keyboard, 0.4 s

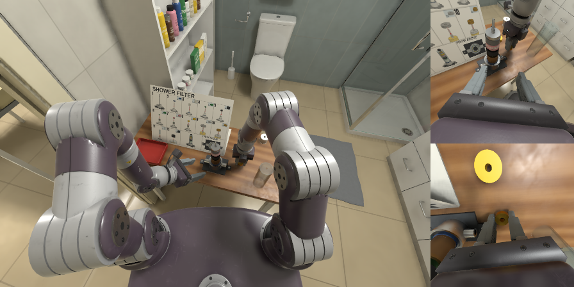R 129 783 413, 0 100 -1, 99 0 -16, 29. L -74 640 309, 63 62 47, 59 1 -81, 64. Base. Head 0 56. Camera 816, 0 83 56, 100 0 0

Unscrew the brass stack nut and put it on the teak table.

R> f14 x27
